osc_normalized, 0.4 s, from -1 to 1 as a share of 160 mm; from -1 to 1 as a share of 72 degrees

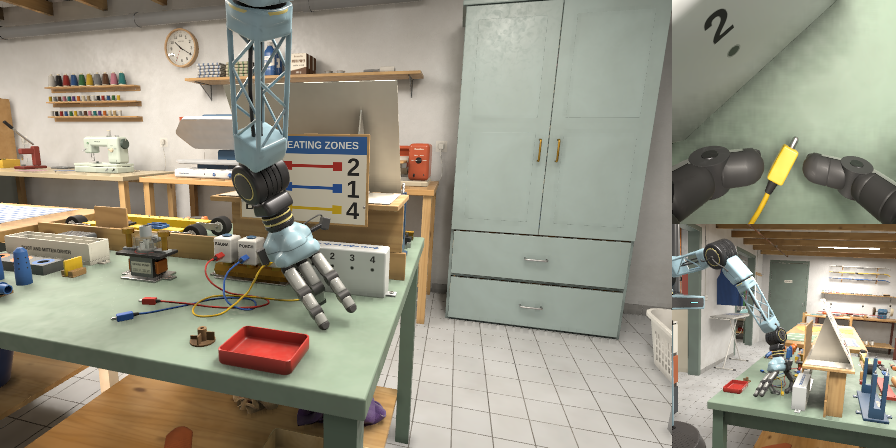R 853 65 7, 31 -21 -93, -49 -87 3, 28, tips 0 -27 158, 30 124 157, 0 24 160, -30 125 156. Camera 189 -426 334, 82 54 -20, 55 -84 1

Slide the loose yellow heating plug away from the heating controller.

[0.000, 0.000, 0.000, 0.000, 0.000, 0.000, 0.77, 0.000, 0.027, 0.001, 0.000, 0.000, 0.000, 0.000, -0.035, 0.000, 0.000, 0.009, -0.002]
